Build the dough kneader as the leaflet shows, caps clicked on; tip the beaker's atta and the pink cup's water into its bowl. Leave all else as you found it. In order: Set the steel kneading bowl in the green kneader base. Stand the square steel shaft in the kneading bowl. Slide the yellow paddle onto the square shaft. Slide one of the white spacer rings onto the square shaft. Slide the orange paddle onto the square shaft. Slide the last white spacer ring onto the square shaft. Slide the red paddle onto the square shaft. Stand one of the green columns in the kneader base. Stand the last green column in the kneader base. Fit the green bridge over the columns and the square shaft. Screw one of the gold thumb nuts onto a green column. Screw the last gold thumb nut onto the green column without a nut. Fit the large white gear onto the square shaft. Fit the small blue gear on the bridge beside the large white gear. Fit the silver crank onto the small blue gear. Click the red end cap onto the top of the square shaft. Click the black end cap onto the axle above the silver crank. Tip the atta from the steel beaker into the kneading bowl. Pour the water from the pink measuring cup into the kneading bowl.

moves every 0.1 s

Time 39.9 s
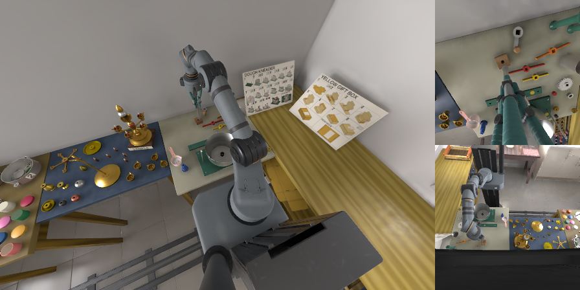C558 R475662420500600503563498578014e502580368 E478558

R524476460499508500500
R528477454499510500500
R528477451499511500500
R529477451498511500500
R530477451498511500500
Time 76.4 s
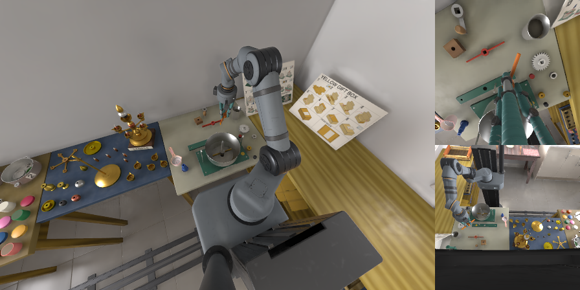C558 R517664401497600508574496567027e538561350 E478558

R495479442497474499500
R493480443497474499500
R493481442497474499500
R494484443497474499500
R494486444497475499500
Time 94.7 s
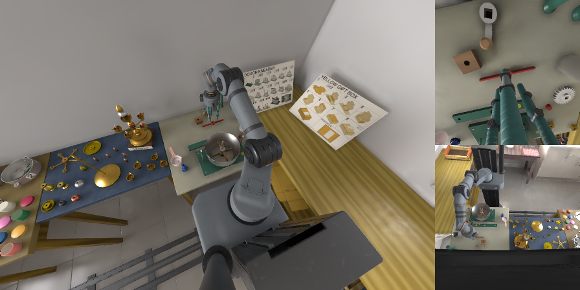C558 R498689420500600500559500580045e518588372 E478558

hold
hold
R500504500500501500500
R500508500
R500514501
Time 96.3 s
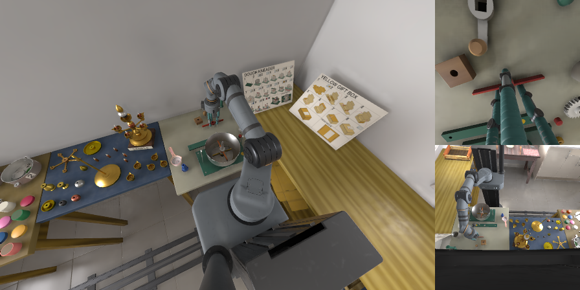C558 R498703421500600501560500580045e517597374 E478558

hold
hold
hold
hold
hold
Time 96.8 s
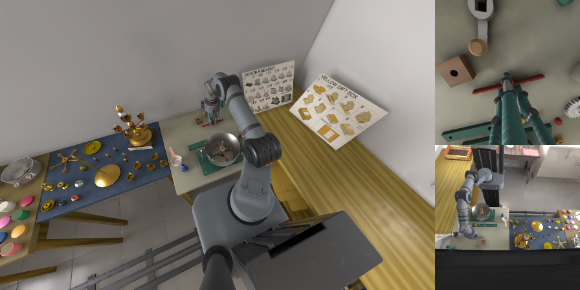C558 R498703421500600501560500580027e517597374 E478558

hold
R500497500500500500492
R501492499
R502484493
R503477485500501500500
R506471474
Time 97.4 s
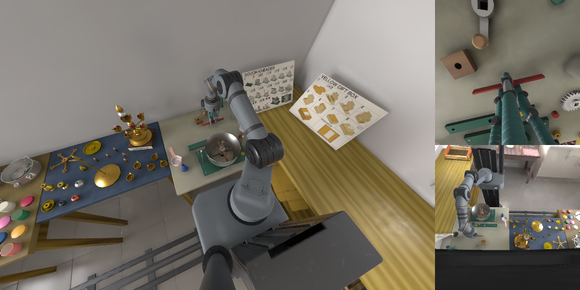C558 R499697418500600501561499580027e519590371 E478558

R508468466e513462475
R509466461e515461470
R510466459e515463469
R510466458
R510466458
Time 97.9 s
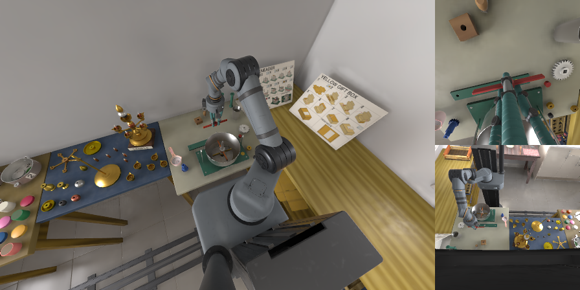C558 R503678397499600502561499579027e527568355 E478558

R510467457498501499500
R510468456
R510470455
R511472455
R511473456498501500500
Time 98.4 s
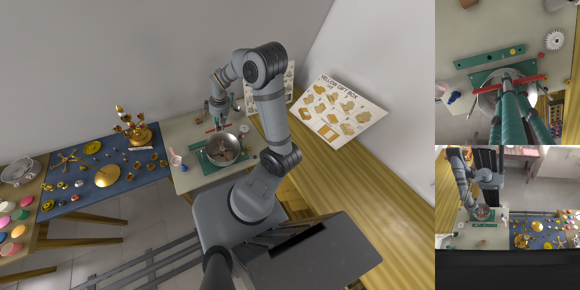C558 R508663376500600502561499579027e536551334 E478558

R510475457
R508480464
R506485473
R503490483
R501495492
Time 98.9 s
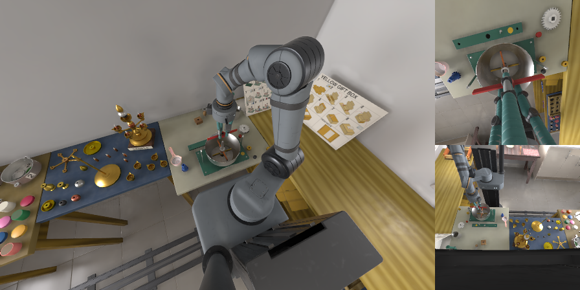C558 R513651357499600501562500578027e545543319 E478558

hold
R500500500
hold
hold
R500502499
R500504498
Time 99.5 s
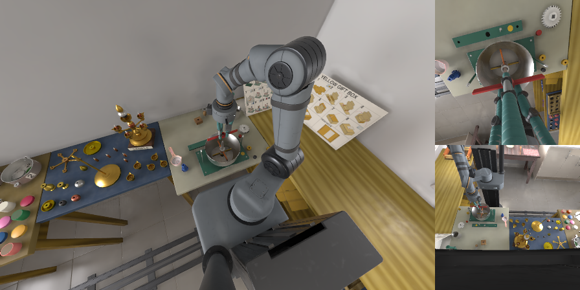C558 R513651356500600500562500578027e545543319 E478558

R501508496
R502511495500499500500
R501512496
R501512497
R500511499
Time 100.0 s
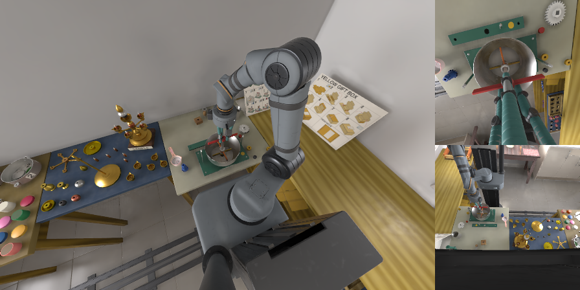C558 R513657354500600500561500579027e543544320 E478558

R500510500
R500508500
R500507500
R500507500
R500507500
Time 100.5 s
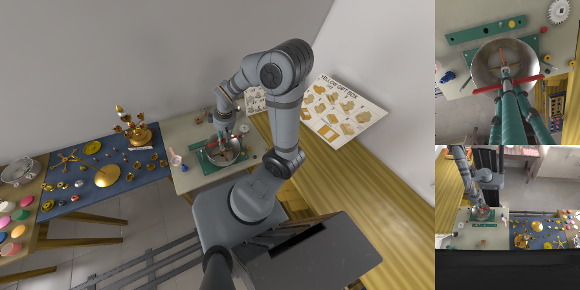C558 R513662354500600500561500579027e541546322 E478558

R500506500
R500505500
R501504500
hold
R500501500
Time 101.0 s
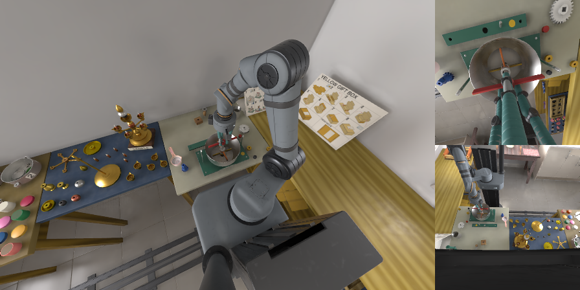C558 R514664354500600500561500579027e540547323 E478558

hold
hold
hold
R500502500
R500505500
R500510500
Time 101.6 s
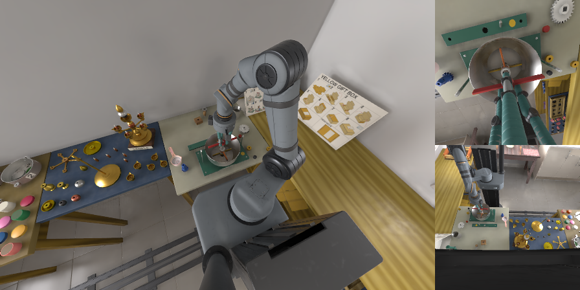C558 R513665354500600500561500579027e539547324 E478558

R500514500e496508505
R500518500
R500519500
R500518500501499500500
R500516500
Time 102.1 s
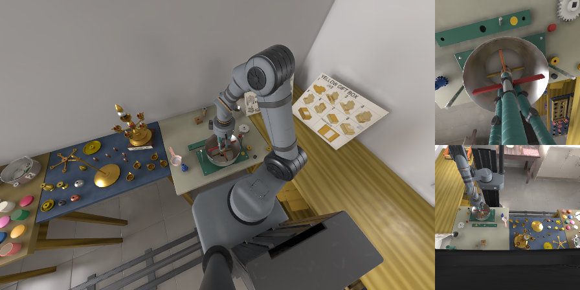C558 R513674353500600500561500579027e536551328 E478558

R500512500500500500500
R500509500
R500506501
R500503500
hold
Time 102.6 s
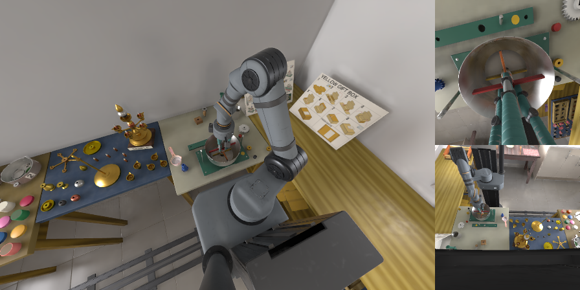C558 R513678354500600500561500579027e533554330 E478558

hold
R500502500500500500514
hold
hold
hold
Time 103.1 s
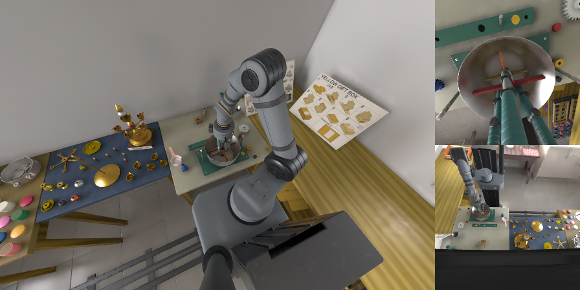C558 R513679353500600501561500579038e533554331 E478558

hold
hold
R501498500
R500495500
R500487500
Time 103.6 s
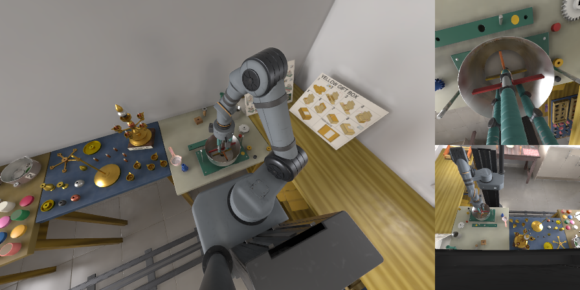C558 R514678353500600501561500579041e534553330 E478558

R500476500
R500467502500499500500
R500460506500498500500
R500462517502496499513
R500471530503492499500
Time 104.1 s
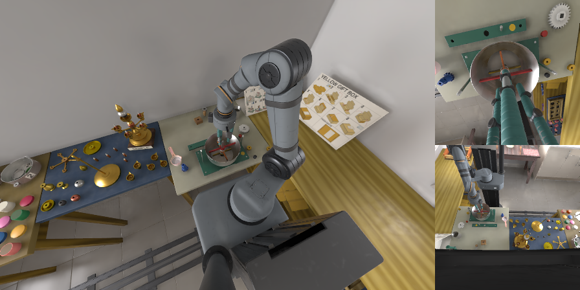C558 R513662356499600502559499580041e541546323 E478558

R500484543504488499500
R500495554506485499500
R500502559507484499500
R500505561507484499500
R500506561507484499500
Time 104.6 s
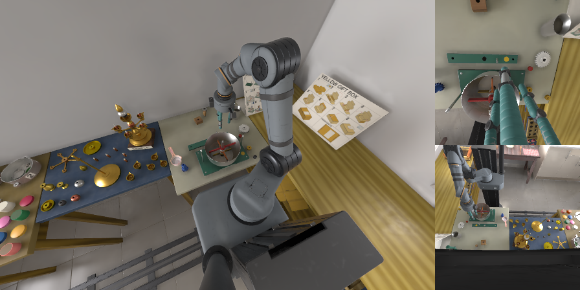C558 R514657385499599511535490593054e539550334 E478558

R500506561508484498500
R500506561509484498500e496521529
R500506562509484498500
R501506561508484497500
R500506562508483497500
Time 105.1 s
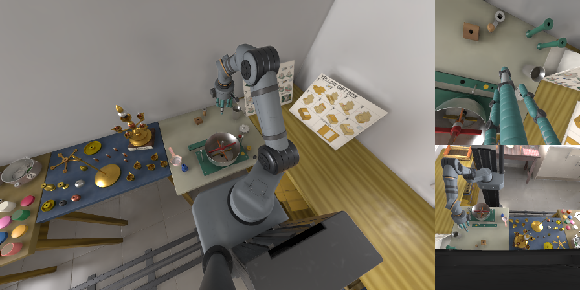C558 R514660417498597523506477597054e535562352 E478558

R500506562509484496500
R501506561509484496500
R501506560509484496500
R500506560509485495500
R500505554508487495500
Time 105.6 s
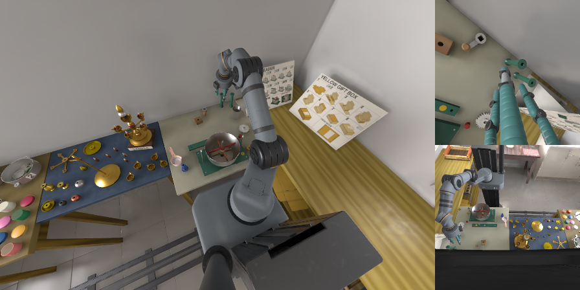C558 R514663446497594534478466592054e532577369 E478558

R500504543507489496500
R501503531506492498500
R500502519504496499500
R500501510502498499500
hold
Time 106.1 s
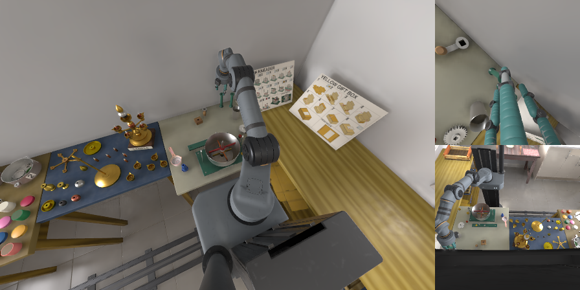C558 R515665464496591541463461584054e529588376 E478558

hold
hold
hold
R500504501
R500508501
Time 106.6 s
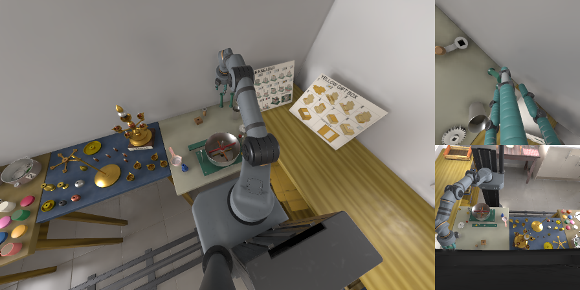C558 R515666464496591541463461584054e529588377 E478558

R500514503
R500519504
R499522504
R499520504
R500515503
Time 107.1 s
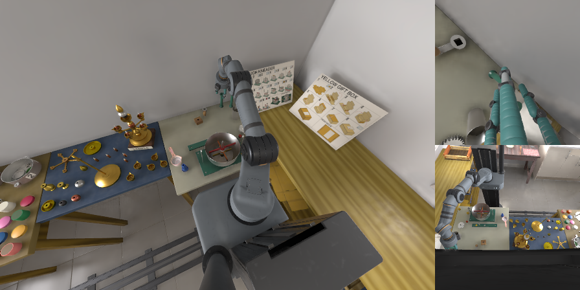C558 R514675466496591541463461584054e528595379 E478558

R501511503
R500507502
R499504501501500500468
hold
hold
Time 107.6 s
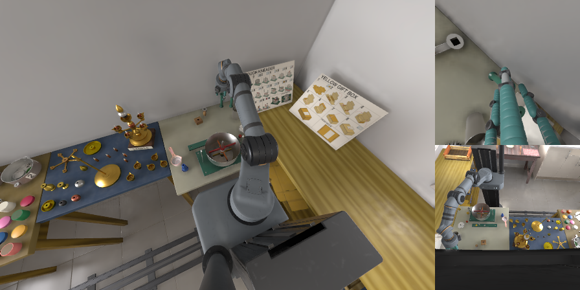C558 R515679467496591542463460584050e528598379 E478558

R500500500
hold
hold
hold
hold
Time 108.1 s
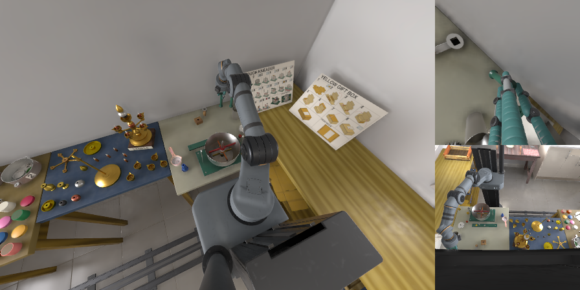C558 R515679467496591542463460584030e528598379 E478558

R500500500
R500497500
R499492497
R498485489499502500500e503485491
R496481478499503500500e504474485
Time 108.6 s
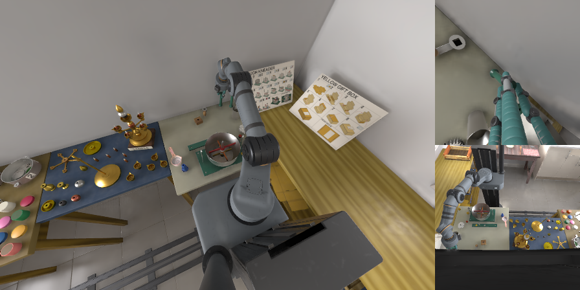C558 R514676464497591541464460584030e529594377 E478558

R492479464499504500500
R489478453499506500490
R487479447499507500500
R487480444498507500500
R487481443498507500500
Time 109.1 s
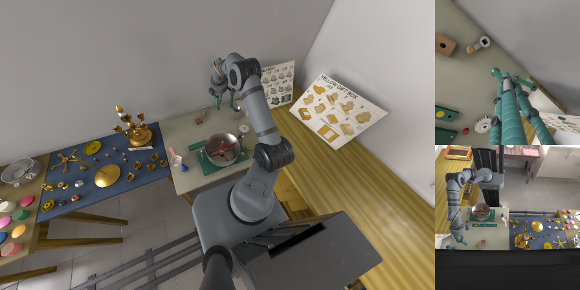C558 R508664440500591542473460587029e529572360 E478558

R487481443498507500500
R487481444498507500500
R487480444498507500500
R487480444499507500500
R486480444499507499500e498481464
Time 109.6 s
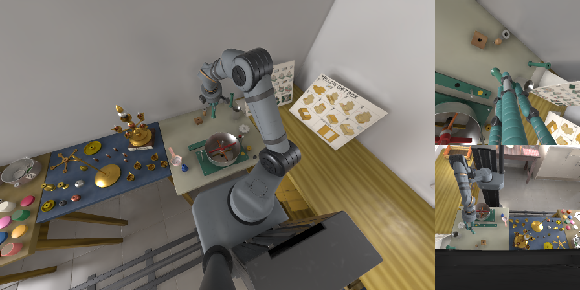C558 R500654409505591541484460590029e529557339 E478558

R486481444499507499500e499485466
R486481444498507500500
R487480444499508500500
R487481444499507500500
R486481444499507499500
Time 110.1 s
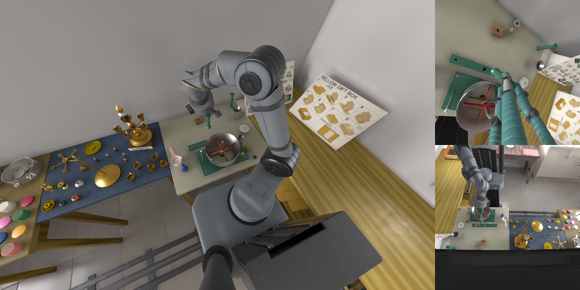C558 R493643379510591540496460592029e530548320 E478558

R486481445499507499500
R486481445499507499500
R487481448499507500500
R489484456499506500500
R491488465499505499500
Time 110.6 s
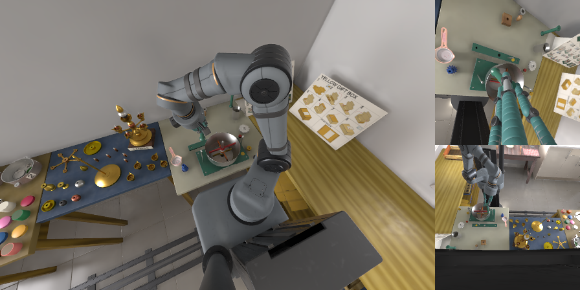C558 R486633351515591539507460591029e529544311 E478558

R494493478
R496497488500502500500
R498499495
hold
hold
